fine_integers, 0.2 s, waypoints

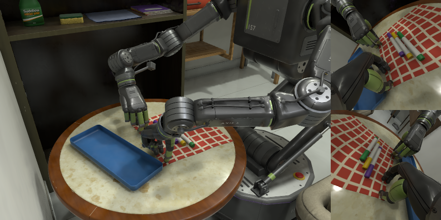R 549 -49 582, 0 1 -100, 5 100 1, 26, tips 15 25 124, 24 67 126, 6 67 125, -10 40 66, -21 39 59. L 553 120 582, 0 0 -100, -5 100 0, 27, tips 15 -25 124, 24 -67 126, 6 -67 125, -10 -40 66, -21 -39 60. Base. Camera 831 655 1087, -41 -76 -51, -88 48 -1
54922,-4897,58223,767,31376,148,2650,1467,2515,12428,2381,6674,12551,604,6656,12529,-1002,4040,6642,-2104,3882,5928,55267,12033,58215,-831,31371,-34,2721,1513,-2452,12429,2409,-6678,12561,611,-6667,12533,-979,-4008,6583,-2124,-3867,5961,0,0,0

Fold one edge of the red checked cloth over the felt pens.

54843,-4605,57814,767,31386,146,1790,1467,2915,12428,2381,6074,12551,604,6156,12529,-1008,4053,6657,-2071,3877,5923,55249,11836,57804,-825,31391,28,1845,1507,-2771,12430,2409,-6078,12561,611,-6167,12533,-986,-3987,6578,-2097,-3869,5963,6,-6,3
